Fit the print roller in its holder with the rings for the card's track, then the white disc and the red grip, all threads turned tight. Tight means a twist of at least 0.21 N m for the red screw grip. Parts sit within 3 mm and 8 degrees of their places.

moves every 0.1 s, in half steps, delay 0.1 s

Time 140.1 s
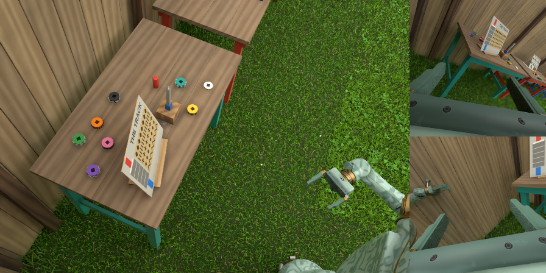C562 R634809354414510450451513586110e733807330 L550819238438514577568462562110e654810176

hold
B501500500
B503499499
B506499499
B509498498
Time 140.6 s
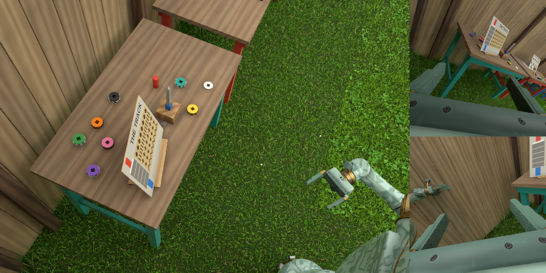C562 R633809355414510450452513587110e732807330 L549819239438514577569462562110e653810177

B512498497
B515497496
B518497496
B520496495
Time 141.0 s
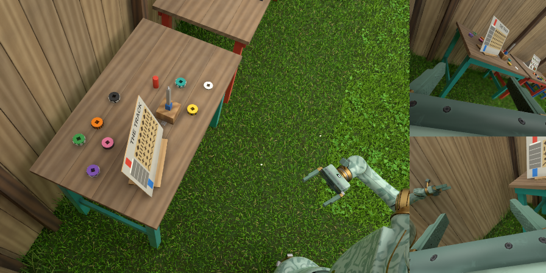C562 R630809359413510451452513587110e728807334 L544819243439514578569462561110e648810181

B523495494
B526494494
B528494494
B530494493
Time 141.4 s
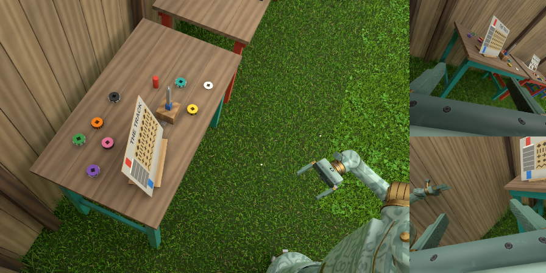C562 R623809366412510453454513588110e721807339 L536819252440514579570462560110e638810188

B532494492
B534493492
B536492491
B538492491
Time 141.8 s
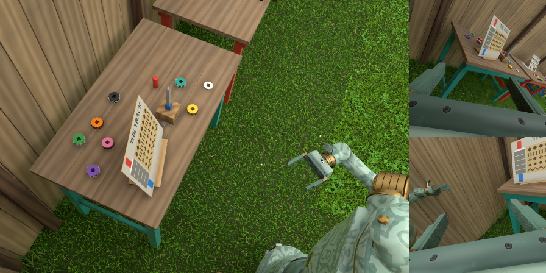C562 R614809376411510455456513589110e711807347 L524819264442514580572462558110e625810198

B540492491
B541492491
B541492490
B542491489
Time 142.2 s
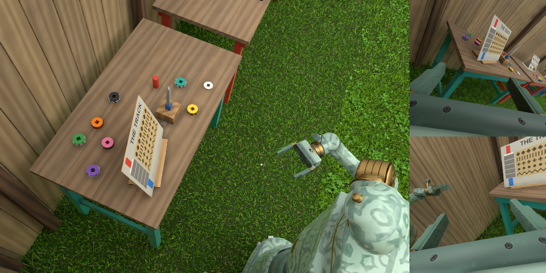C562 R604809388410510457458513590110e700807357 L511820279445514582573462556110e610810210

B542491489
B543491490
B543491490
B543491490
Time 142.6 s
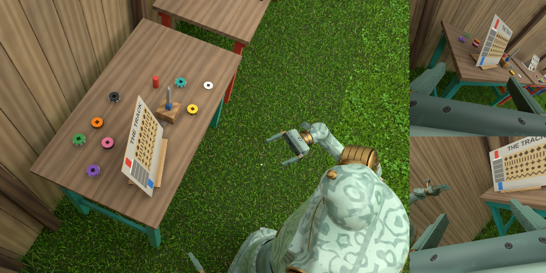C562 R593809402409510460461513591110e689807367 L497819296447514584575462554110e594810223

B543492490
B543492490
B542491490
B540491490
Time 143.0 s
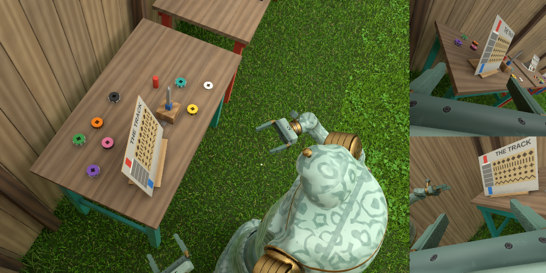C562 R583809415408510463464513592110e678807378 L484820312450514585576461552110e579810237

B539492491
B538492491
B537493491
B535493491
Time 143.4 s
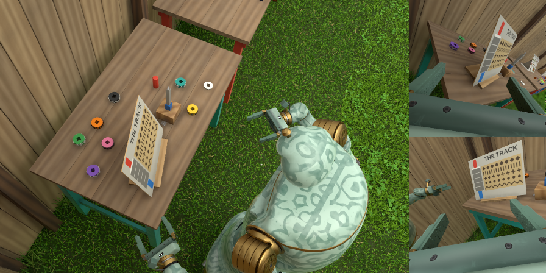C562 R575809428407510465466513593110e668807388 L473820327452514586578462550110e565810249

B533493492
B531493493
B529494493
B527495494
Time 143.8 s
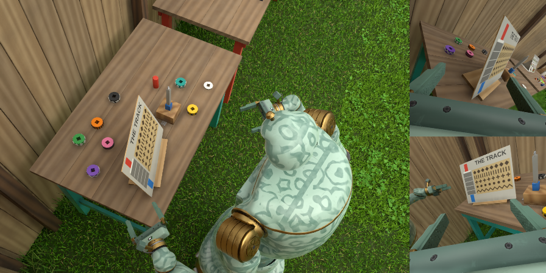C562 R569809437406510467468513594110e662807394 L465819339454514587579462548110e557810258

B524496494
B521496495
B518496495
B516496496
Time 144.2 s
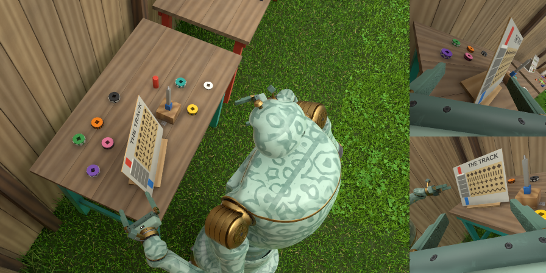C562 R564809445406510468470513594110e656807401 L458820348455514588580462547110e549810266

B513497497
B510498498
B507499499
hold
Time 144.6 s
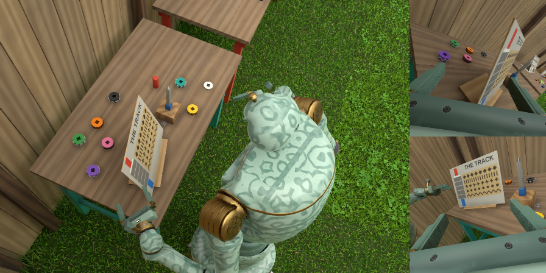C562 R561809449405510469471513595110e653807405 L455819353456514589580462546110e544810271

hold
hold
L478514506494506501470
L451532516486512504500
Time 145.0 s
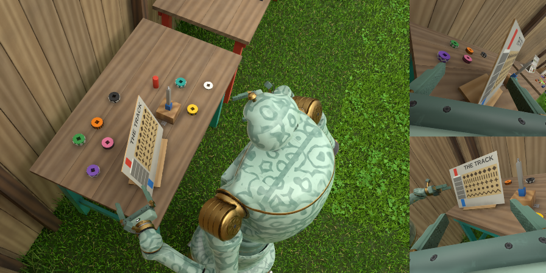C562 R561809449405510469471513595110e652807405 L453820354457515589581463546102e541810271

L431544529480518505500
L423548538477520505500
L418546550473520505500
L418544558471522506500
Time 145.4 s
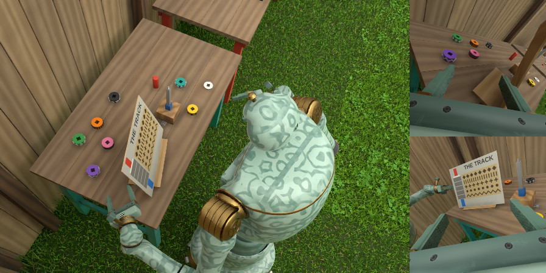C562 R561809449405510469471513595110e652807405 L438830362469528591588472539080e517811274

L421540563471522506500e377486552
L425538565472520508500
L428538570470518509500
L432540572469518510500
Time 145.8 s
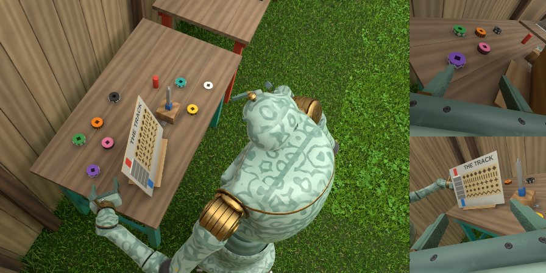C562 R561809449405510469471513595110e652807405 L424837374479542588594483530080e498809283

L436544572467516511500
L444548570467512511500
L460546557473508510500
L474542542479504508500
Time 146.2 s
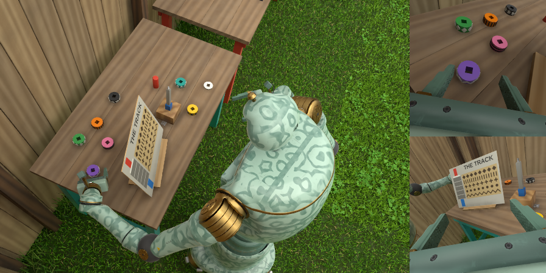C562 R561809450405510469471513595110e652807405 L410848390484561578597497522080e477801306

L490526522
L498508508
hold
hold
L501500502
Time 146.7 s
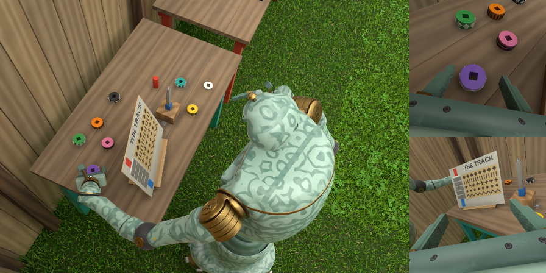C562 R561809449405510469471513595110e652807405 L409851392483564575598500522080e476800311

hold
L498506504
L493520511
L491530515498498501500
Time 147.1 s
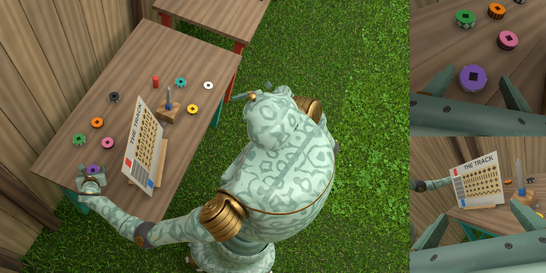C562 R561809449405510469471513595110e652807405 L408852393483564575598500522080e476800311

L492532514
L495526508
L497518502
L500510500
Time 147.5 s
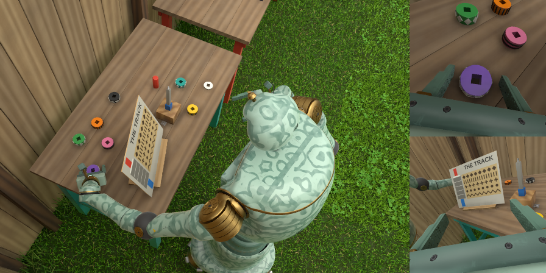C562 R561809449405510469471513595110e652807405 L407859395483564574597500522080e475798320

hold
hold
hold
L499500498500500500461
hold
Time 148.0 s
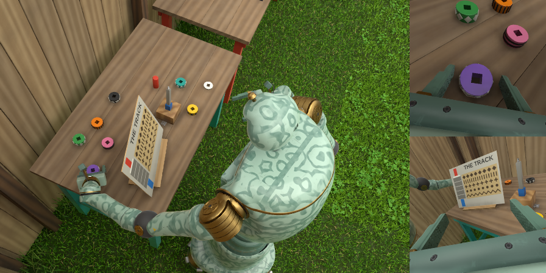C562 R561809449405510469471513595110e652807405 L407859396482565574597501523080e475798320

hold
hold
hold
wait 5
Le490492492
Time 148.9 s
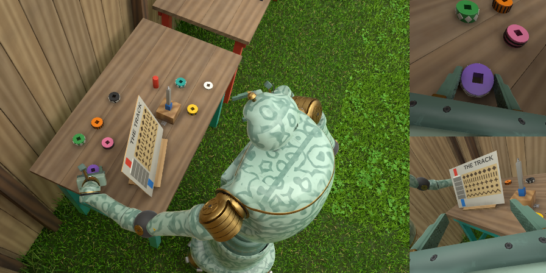C562 R561809449405510469471513595110e652807405 L406859395482565574597500523055e475798320

Le485488488
L502494492502498503500
L514484477507494507500e512516427
L531476455511490514500e531530387
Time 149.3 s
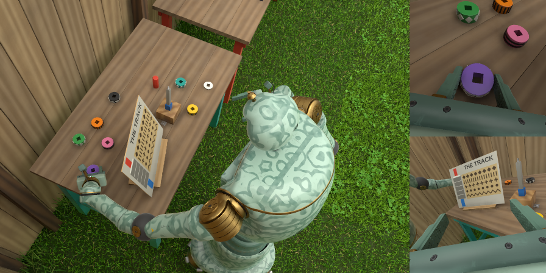C562 R561809450405510469471513595110e652807405 L407859395481564575597502524055e474797317

L549474435517486520500e558536366
L561476423522482524500e581538368
L569480418525478525500
L571482421525478525500
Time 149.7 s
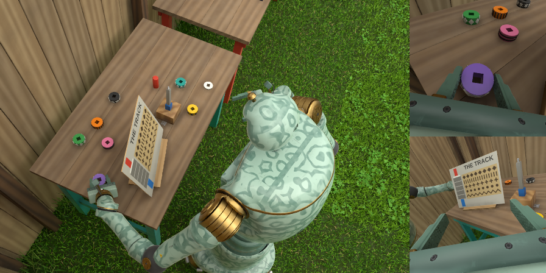C562 R561809449405510469470513595110e652807405 L419854379461549578592513538055e489805286

L568482428524478520500
L566480436523478519500e558484419
L573480436524476516500
L583480433526474512500
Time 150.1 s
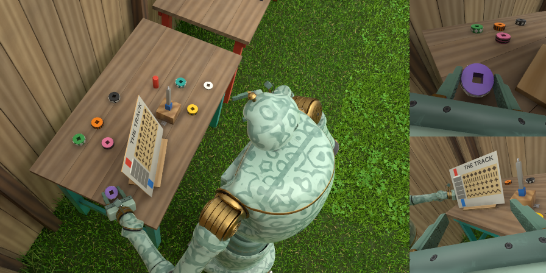C562 R561809449405510469471513595110e652807405 L433851364443530577582517554055e503803269

L599472444530476507500
L604466455533474503500
L604460474530474496500
L603452495529476489500
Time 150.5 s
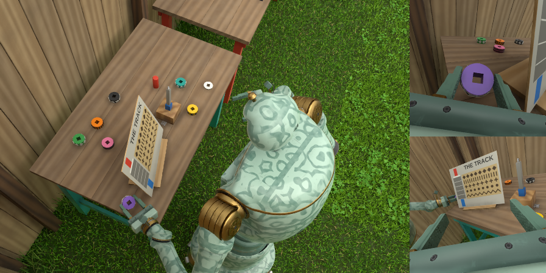C562 R561809449405510469471513595110e652807405 L451846355431515571572507569055e516802261

L595448521523482481500
L583444543518486475500e599516524
L568440564511492472500
L554438580507496472500
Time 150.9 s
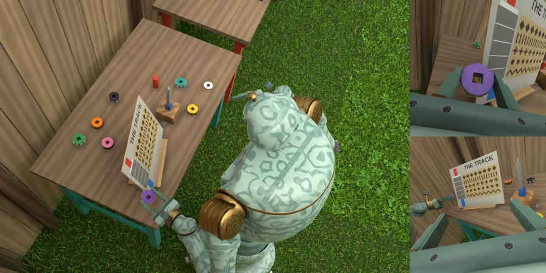C562 R561809449405510469471513595110e652807405 L472833363425517564561483577055e542805264

L541440590499500472500
L533444595492504472500
L525448597486506473500
L518446597480508475500
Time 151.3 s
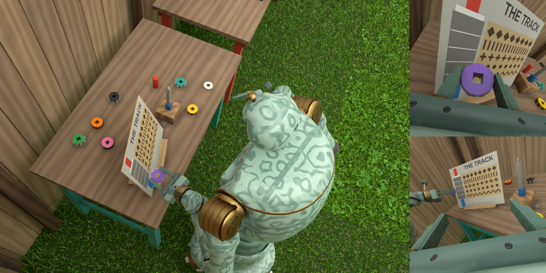C562 R561809449405510469471513595110e652807405 L479821382430533563558475578055e537815279

L509446598473510479500
L502446595467512485500
L497452586463512490500e476514679
L491454574464512494500e469494663
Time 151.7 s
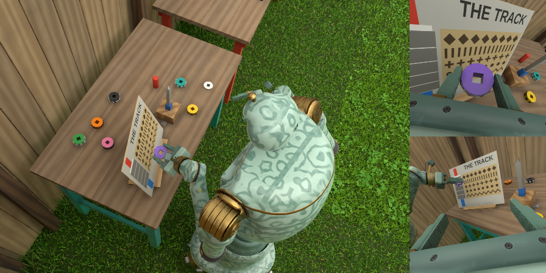C562 R561809449405510469471513595110e652807405 L480810402439554558562486577055e532822314

L490462553468510498500e463484624
L491474536475506501500e464482583
L494486518485504502500e475488543
L497494507e489494516
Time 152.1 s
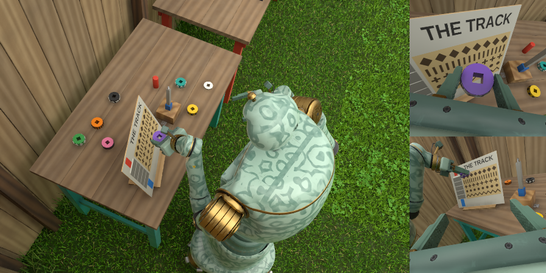C562 R561809450405510469471513595110e652807405 L478804411442564551566500575055e525819333

hold
hold
hold
hold
Le494500499
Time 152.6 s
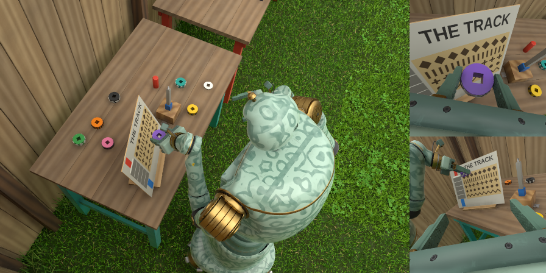C562 R561809449405510469471513595110e652807405 L478803411443564551566500575055e525819333

L499500498e477498493
Le460498489
Le467496492
hold
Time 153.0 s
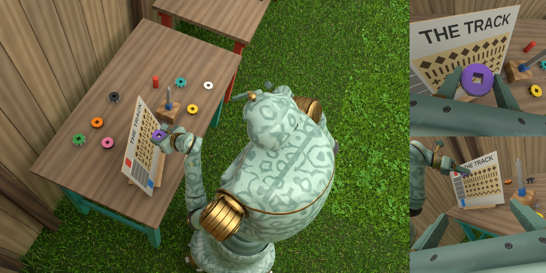C562 R561809449405510469471513595110e652807405 L478804411442564551566500575055e519819331

hold
hold
hold
hold
B501496502
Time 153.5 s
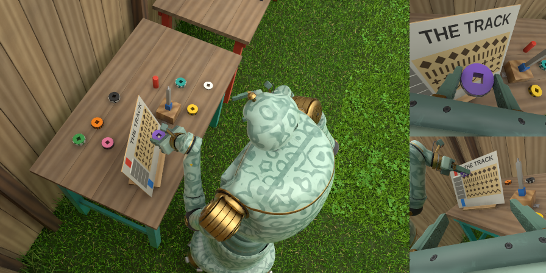C562 R561809449405510469471513595110e652807405 L478804411443564551566500575055e519819331

B502489505
B503481508
L502500503498498501500 B504473511
B505466514
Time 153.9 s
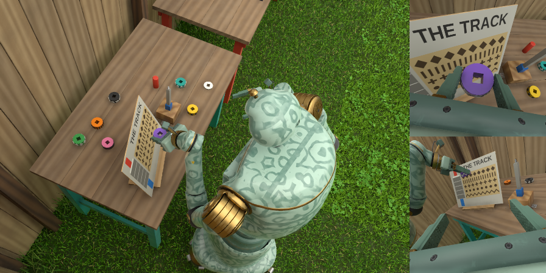C562 R562809455406510467469513594110e655807413 L480804415441564549564500576055e523819336

B506460518
B508454520
B509449522
B509445523
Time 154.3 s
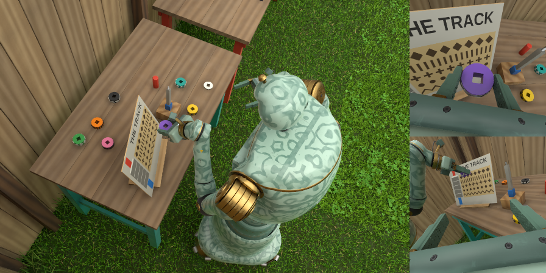C562 R565809470408510462463513592110e660807434 L485804425438564546560501580055e533819350

B509443525
B510441526
B511440526
B510440526
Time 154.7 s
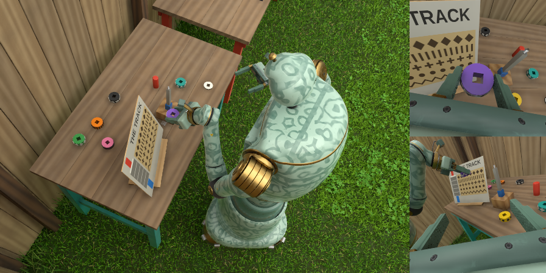C562 R568809491411510455457513589110e665807461 L491804440435564541554501584055e544819368

B510442525
L501498497 B509445524
B509449522
B508453521
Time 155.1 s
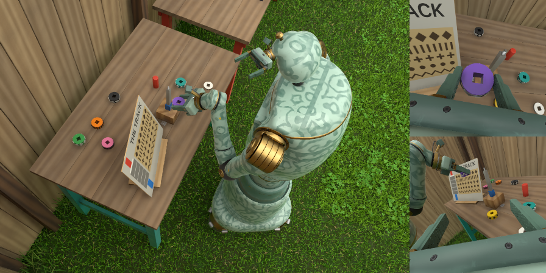C562 R569809510414510449450513586110e668807487 L496804454432564536548501588055e554819386

B507458518
B505464515
B504472512
B503480509
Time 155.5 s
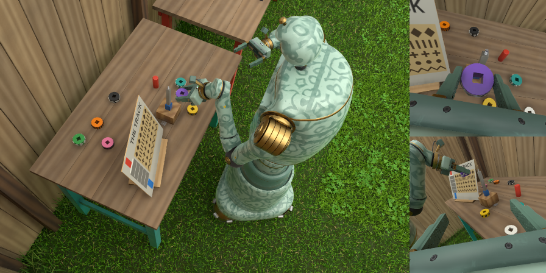C562 R569809523417510445447513584110e669807505 L499804464431564533543501590055e560819398

B502488506
B501495502
hold
hold
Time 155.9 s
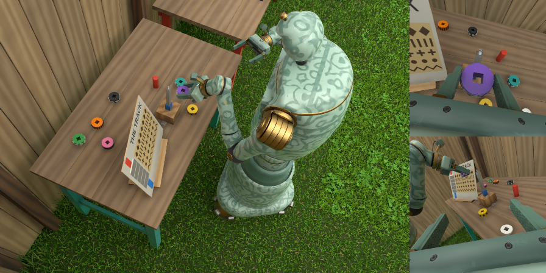C562 R569809526417510445446513583110e669807508 L500804466430564532543501590055e561819401

hold
hold
L478486510
L454476521
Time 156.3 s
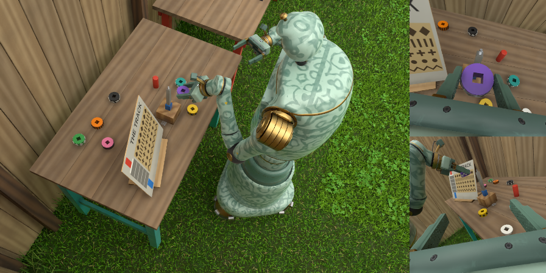C562 R569809526417510445446513583110e669807508 L499803466431564532543501590055e561819401

L438478532
L436488531
L450496522
L468504513
